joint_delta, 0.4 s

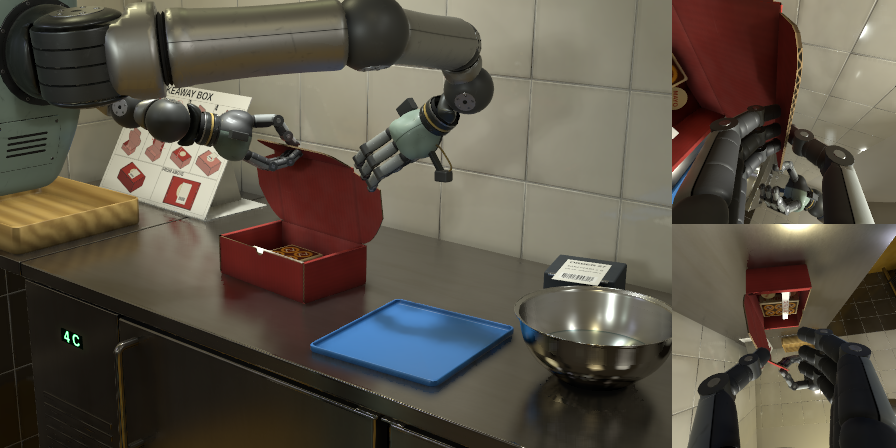R joints 97 42 -109 62 -55 55 -52, 659 -221 243, -1 74 -67, -100 4 5, 33, tips 0 -26 145, 23 24 147, 0 25 147, -23 24 147. L joints 91 34 -121 109 17 -44 -80, 678 -1 250, 85 -46 -27, 30 -1 95, 0, tips 0 7 141, 23 -11 145, 0 -10 145, -23 -8 145. Torso joints 821. Base. Camera -647 -1256 632, 73 63 -28, 65 -76 0

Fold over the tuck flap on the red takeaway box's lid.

R501498498497499503499501t500500500i500500500m500500500r500500500 L371450451411841550212500t500486492i500510496m500507497r500506498 T498 B500500500
